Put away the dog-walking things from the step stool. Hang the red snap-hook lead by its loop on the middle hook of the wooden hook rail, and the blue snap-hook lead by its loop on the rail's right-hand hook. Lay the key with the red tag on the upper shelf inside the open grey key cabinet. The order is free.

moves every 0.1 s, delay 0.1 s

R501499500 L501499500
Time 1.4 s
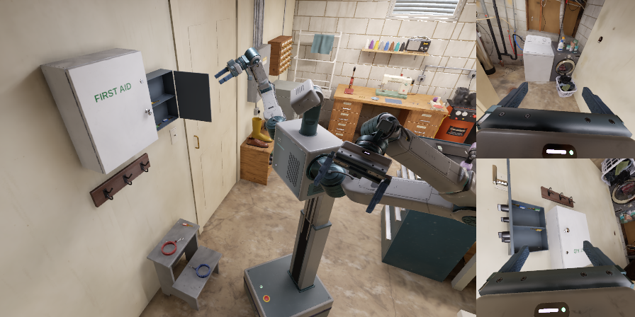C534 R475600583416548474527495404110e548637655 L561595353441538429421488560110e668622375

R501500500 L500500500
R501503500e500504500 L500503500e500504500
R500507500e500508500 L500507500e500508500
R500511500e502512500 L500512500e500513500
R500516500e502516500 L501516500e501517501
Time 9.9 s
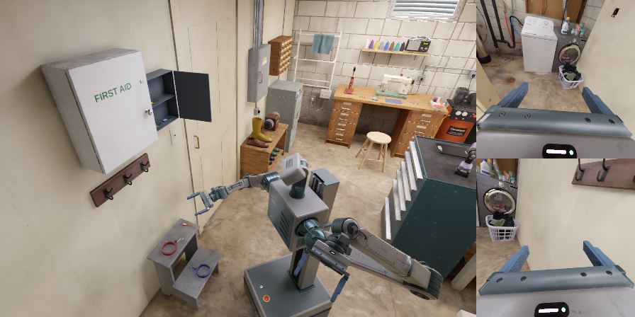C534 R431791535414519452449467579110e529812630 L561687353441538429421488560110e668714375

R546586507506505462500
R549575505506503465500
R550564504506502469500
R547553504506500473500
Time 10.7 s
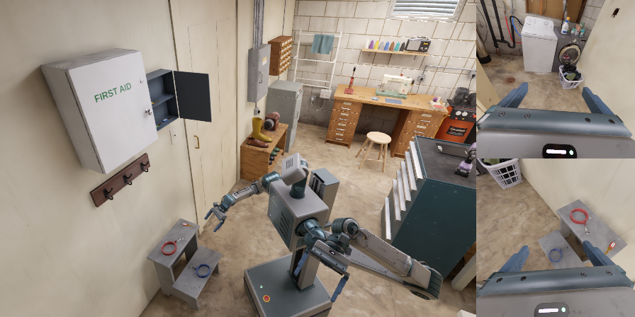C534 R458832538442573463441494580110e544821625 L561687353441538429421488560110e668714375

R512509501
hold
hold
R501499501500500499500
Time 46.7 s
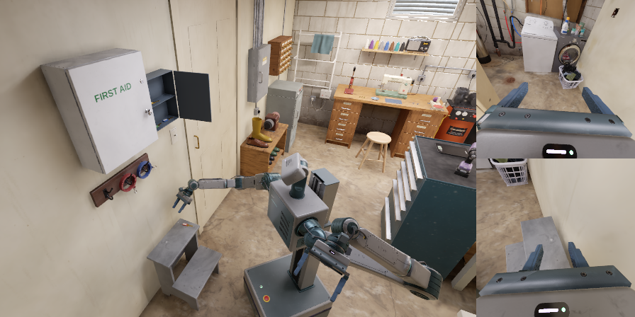C534 R392832574449568448421486559051e508807623 L561687353441538429421488560110e668714375

R517559546507479488500
R516560543506480488500
R514561534506482490500
R510562523505485492500
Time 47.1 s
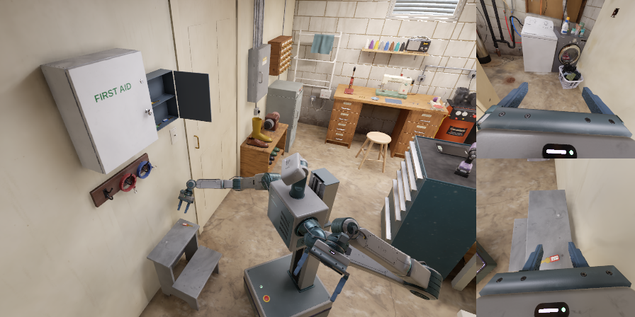C534 R397852589471577444408493538051e504808619 L561687353441538429421488560110e668714375

R506560509504489494500
R503555498503493496500
R500544491
R499533489
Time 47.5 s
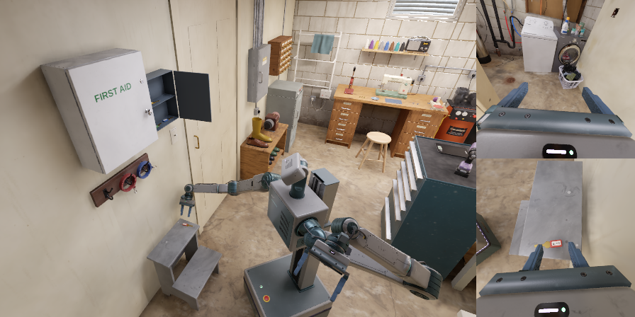C534 R399873594486581443403500524051e494811606 L561687353441538429421488560110e668714375

R499519492
R500509496
hold
hold
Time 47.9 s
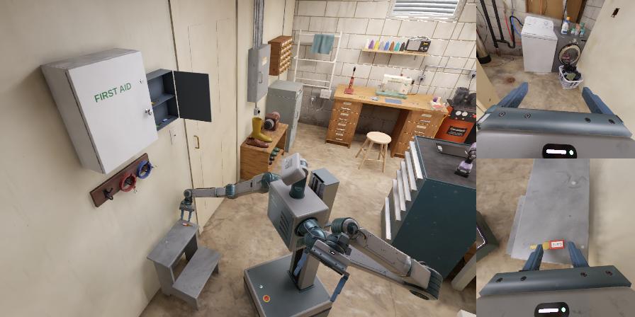C534 R399880591486582444403500524051e492812603 L561687353441538429421488560110e668714375

hold
hold
hold
R500498499
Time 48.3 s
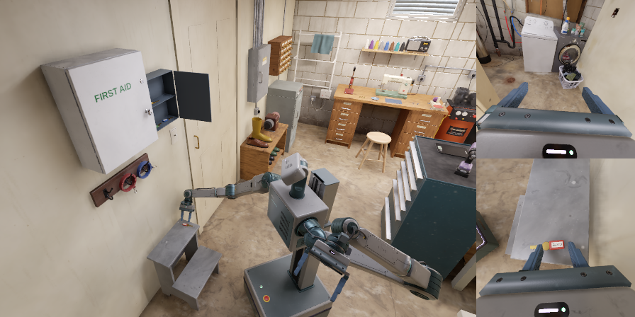C534 R399880591486582444403500524051e492812602 L561687353441538429421488560110e668714375

hold
hold
R500499499
R499501498
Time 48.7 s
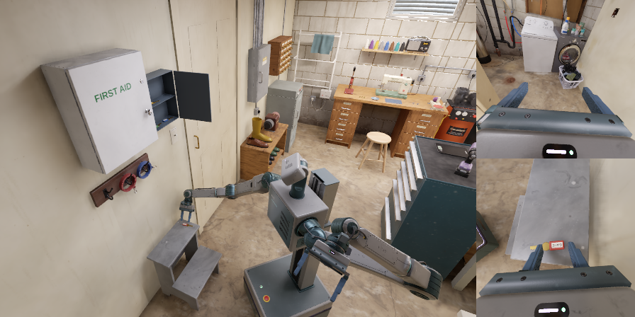C534 R399880591486582444403500524051e492812602 L561687353441538429421488560110e668714375

R499502496
R499503496500499500500
R499503496
R499503496
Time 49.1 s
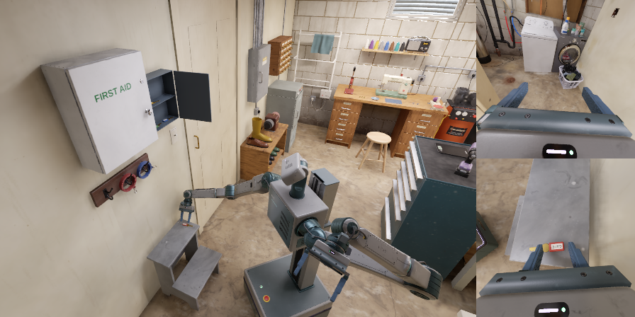C534 R398881590486582444403500523051e491812601 L561687353441538429421488560110e668714375

R499504496
R499503495
R499503495
R499503495
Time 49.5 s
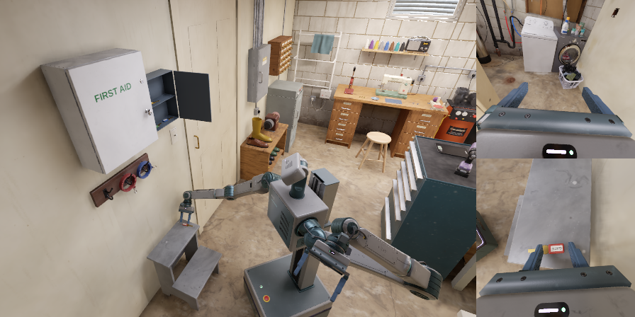C534 R398882589487582444403500523051e490812599 L561687353441538429421488560110e668714375

R499504496
R499505497
R499505498
R500505499
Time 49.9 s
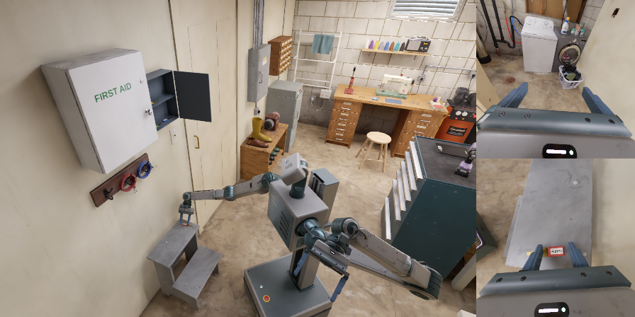C534 R397884587487582444403500523051e489812598 L561687353441538429421488560110e668714375

R501504500
R501503500
R501503500
R500503500
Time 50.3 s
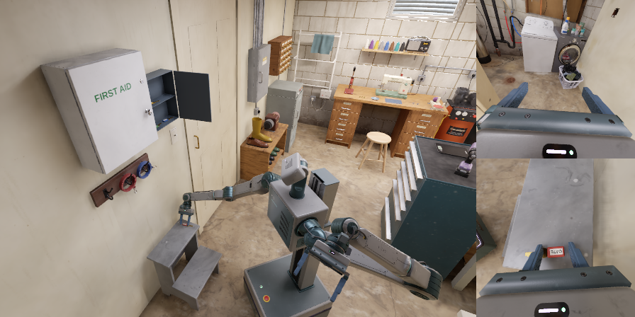C534 R397886587487582444403500523051e488812597 L561687353441538429421488560110e668714375

R500504500
R500499500
hold
hold
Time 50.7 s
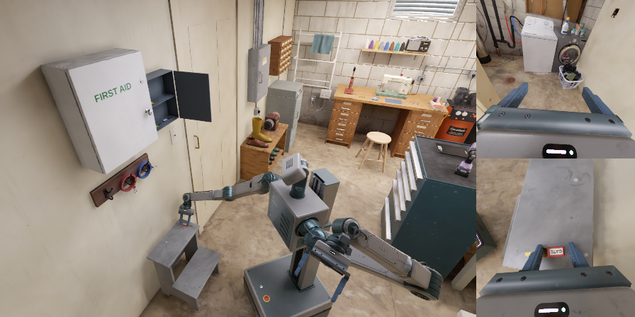C534 R397886587487582444403500523051e487811596 L561687353441538429421488560110e668714375

R501499500
hold
hold
hold
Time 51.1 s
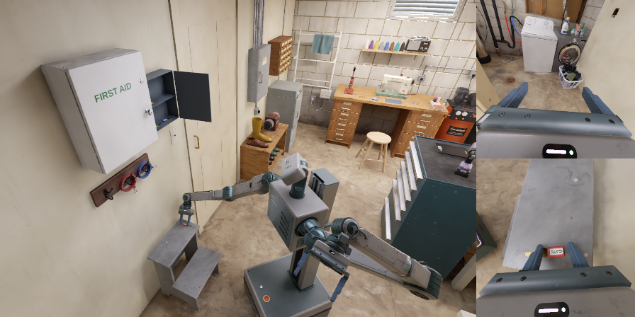C534 R397886587487582444403500523050e487811596 L561687353441538429421488560110e668714375

R500498500500500500460
R500498500500500500460
R500498500500500500460
hold
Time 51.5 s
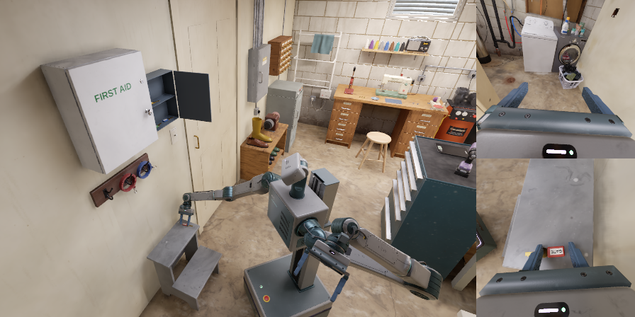C534 R397886587487582444403500523051e487811596 L561687353441538429421488560110e668714375

hold
R501498500500500500460
hold
hold
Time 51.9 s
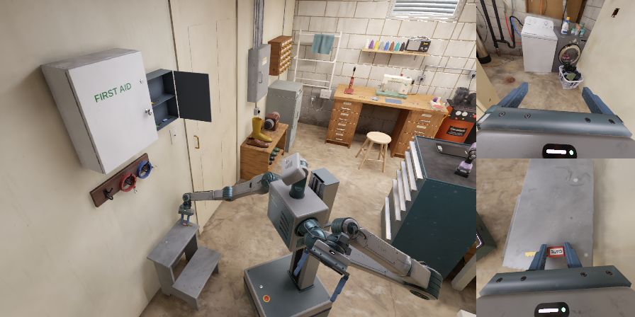C534 R397886587487582444403500523035e487811596 L561687353441538429421488560110e668714375

hold
R501490500
R501481500
R504468499
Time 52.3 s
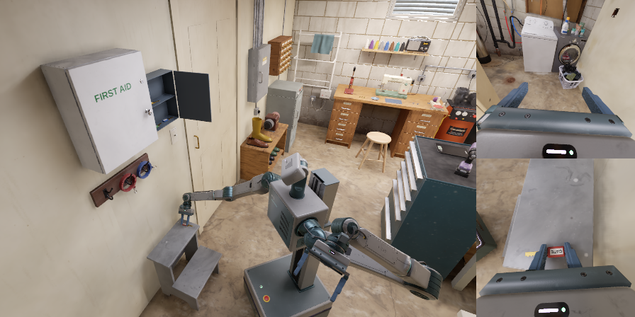C534 R397884587487582444403500523035e489812598 L561687353441538429421488560110e668714375

R508460497
R512456495
R514457494
R512464494
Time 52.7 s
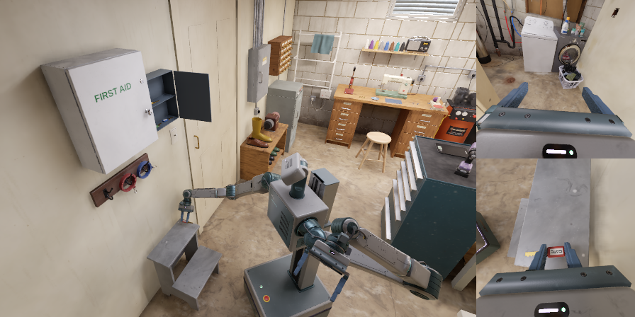C534 R399875587487582445403500523035e494813604 L561687353441538429421488560110e668714375

R510472495
R506483497
R504491499
hold
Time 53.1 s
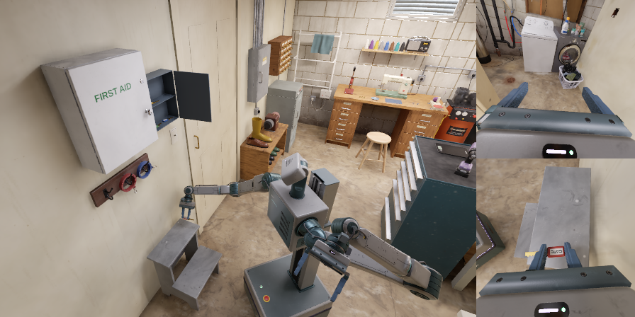C534 R402865585487582444403500523035e499813610 L561687353441538429421488560110e668714375

hold
hold
R500498500
R500493500e500495500 L502494500e500495500
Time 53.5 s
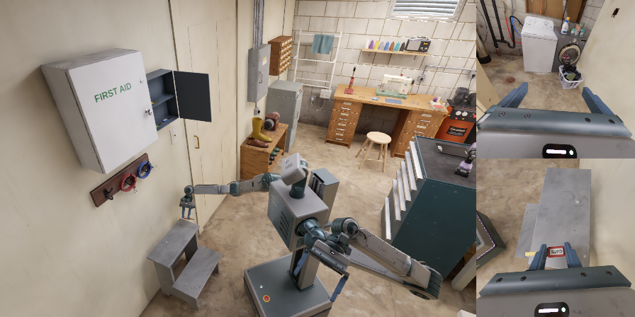C534 R403864585487582444403500523035e500813610 L561687353441538429421488560110e668714375

R500485500e500487500 L502486500e500487500
R501475500e500479501 L502476500e502475504
R501468500e500473502 L501468500e504465509
R501467500e500472501 L501467501e503464507
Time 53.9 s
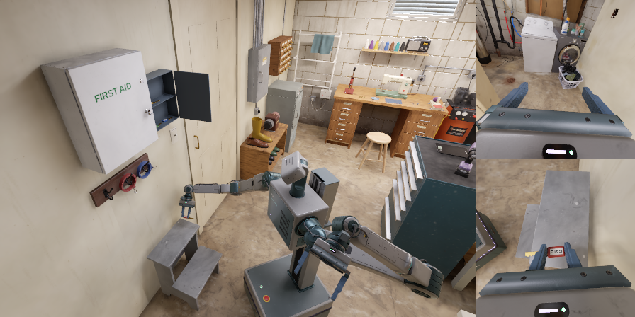C534 R402860585487582444403500523035e500807611 L561682353441538429421488560110e669708376

R501467500e500471501 L501467501e502465505
R501469500e500471500 L501469501e500470501
R501474500e499472498 L501474499e497478493
R501482500e499479497 L502483499e495488489
